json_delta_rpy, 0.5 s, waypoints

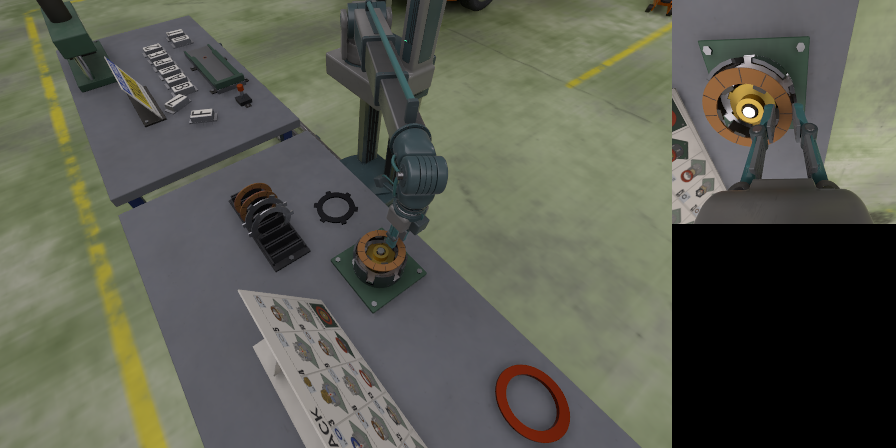R 513 715 104, 1 -9 -100, -100 -1 -1, 21. Base. Camera 862 976 735, -33 -49 -81, -82 58 -2

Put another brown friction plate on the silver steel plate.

{"arm": {"position": {"x": 0.2, "y": -0.3, "z": -8.5}, "rotation": {"roll": -0.4, "pitch": -0.3, "yaw": 0.5}, "grip": 0.00}, "base": {"forward": 0.0, "left": -0.1, "turn_left": 0.0}}
